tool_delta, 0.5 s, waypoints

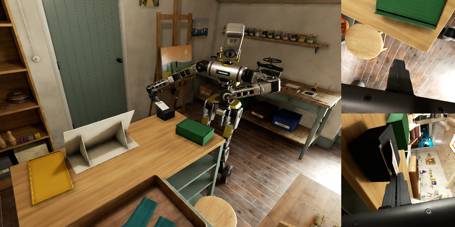R -86 737 1557, 45 22 -87, 15 -97 -17, 0. L 356 663 1082, 0 100 0, 61 0 79, 0. Base. Camera 845, 2 48 88, 100 -4 0

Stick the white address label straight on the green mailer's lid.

R497570489501481503503 L500500500500500500501 B500500500
